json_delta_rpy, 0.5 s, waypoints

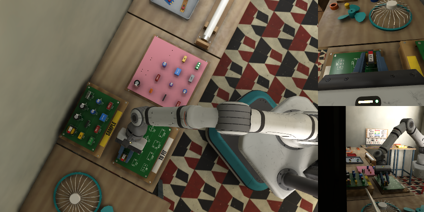R 398 620 45, -34 72 -61, 91 42 0, 25. Camera 373 453 1430, 7 -5 -100, -61 -79 0

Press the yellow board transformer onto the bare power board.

{"arm": {"position": {"x": -0.5, "y": -0.6, "z": -8.1}, "rotation": {"roll": -0.1, "pitch": 0.0, "yaw": 0.0}, "grip": 0.01}}
